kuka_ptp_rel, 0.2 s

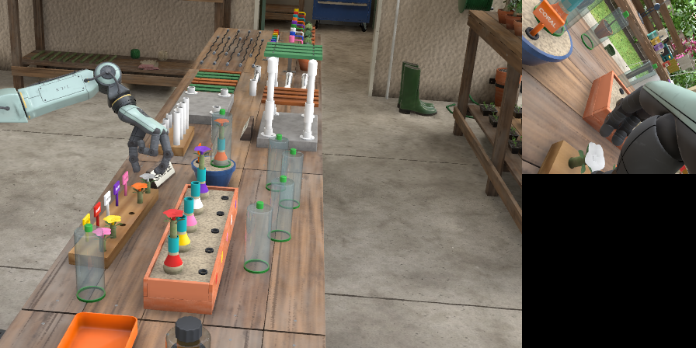R joints -39 8 96 -41 -82 32, 560 207 101, 8 -36 -93, 100 -2 9, 46, tips 19 24 148, 31 88 150, 8 88 150, -13 48 80. Torso joints 743. Base. Camera 1270 -1466 817, -22 90 -37, 97 25 5

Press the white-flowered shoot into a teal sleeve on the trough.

PTP_REL {A1 0.04, A2 -0.41, A3 -2.46, A4 -0.32, A5 2.20, A6 1.89}
GRIP(45.9)
